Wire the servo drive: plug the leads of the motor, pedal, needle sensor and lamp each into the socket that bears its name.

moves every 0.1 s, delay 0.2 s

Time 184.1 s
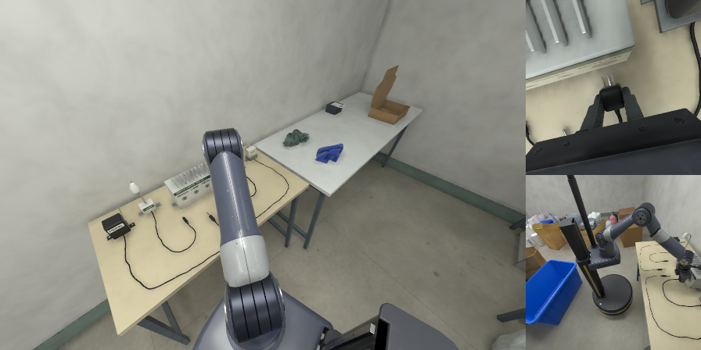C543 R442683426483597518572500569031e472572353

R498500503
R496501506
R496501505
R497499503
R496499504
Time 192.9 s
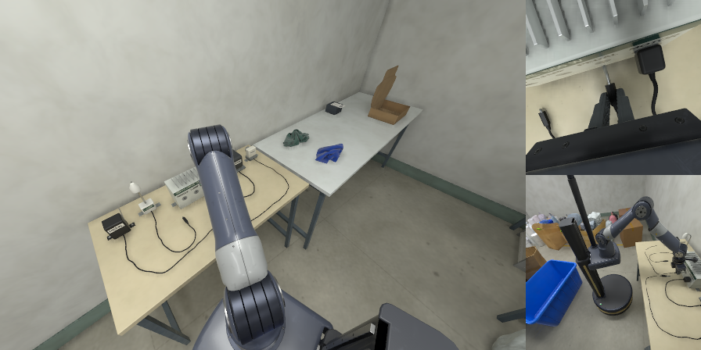C543 R431682415482597519572500569014e465567347

R495499505
R495499504
hold
hold
hold
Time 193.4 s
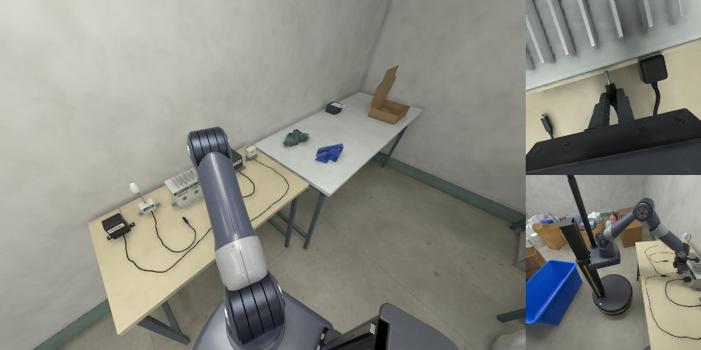C543 R429682417482597519572500569014e464569348

R497499503
R494499507
R491500510
R490500511
R490500511
R490500511
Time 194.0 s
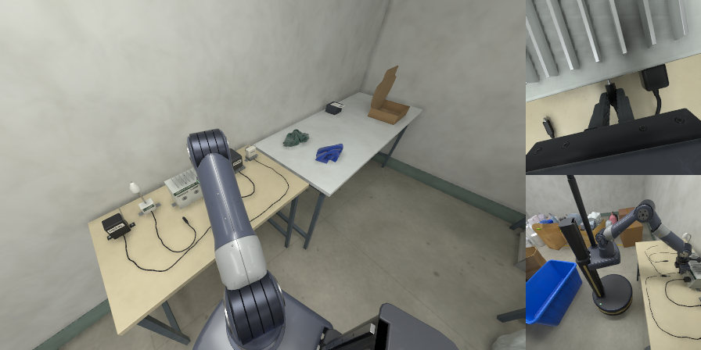C543 R426682420483597518572500569014e463572350

hold
hold
R498500502
R501500499
hold
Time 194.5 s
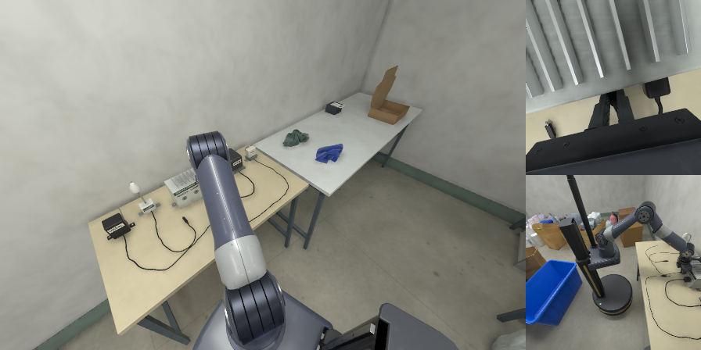C543 R425682421483597518572500569014e462573350

hold
hold
R501500499
R501500498
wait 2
R501499499
R500499500499500500518
hold
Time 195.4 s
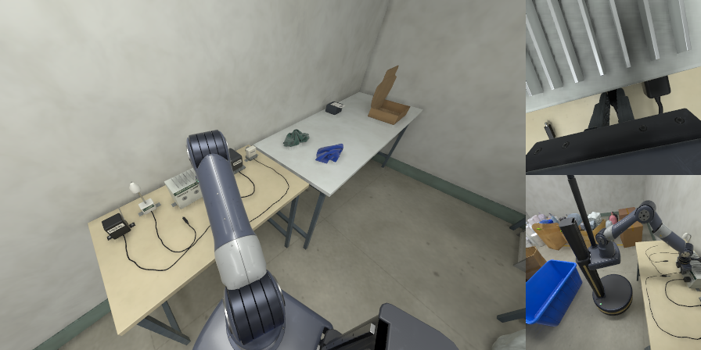C543 R425682420482597519572500569014e463572350

R500500500
hold
hold
hold
hold
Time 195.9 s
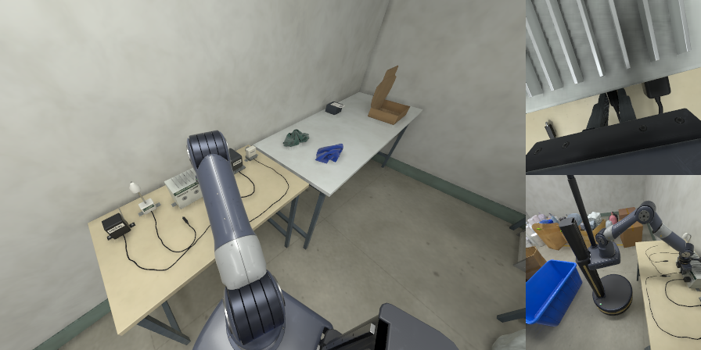C543 R425682421482597518572500569027e463573350

hold
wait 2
R502487497
R503476492
R503477480501502500500
R501487468501504500500
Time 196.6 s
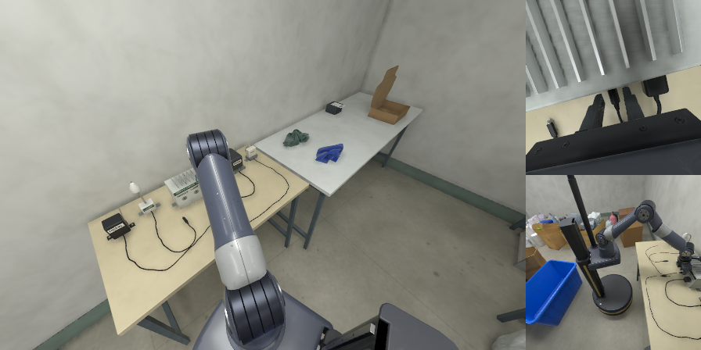C543 R426677419482597518572500569032e464569348

R500496461500505500500
R501505461499505500500
R504516467500504500500
R507526474500504500500
R512531482
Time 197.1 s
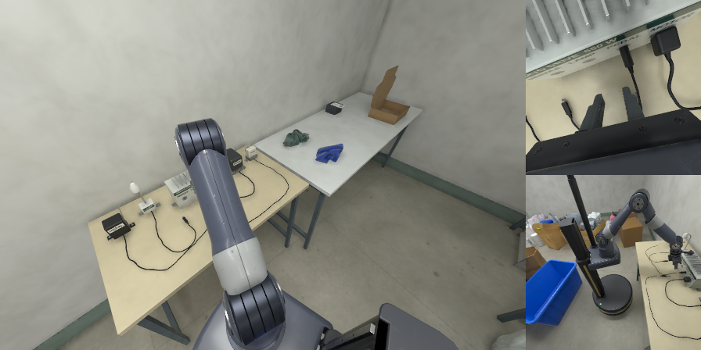C543 R427678401484597520578500563032e463559339

R518532487
R528522494
R535510499
R532502501
R525500501
